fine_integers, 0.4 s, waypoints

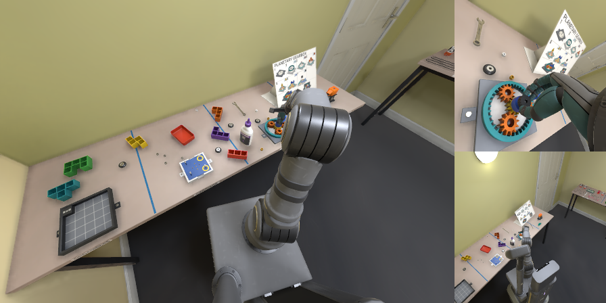R 476 -229 71, 0 1 -100, 89 -46 -1, 19, tips 12 24 103, 21 55 105, 5 55 105. Base. Camera 10 142 586, 55 -13 -82, -23 -97 0
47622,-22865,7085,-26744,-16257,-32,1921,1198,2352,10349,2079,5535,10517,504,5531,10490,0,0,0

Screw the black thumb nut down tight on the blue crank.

47740,-22822,7150,-31009,-5147,-50,415,1388,3448,9997,1869,4714,10304,486,4810,10274,-12,2,-1
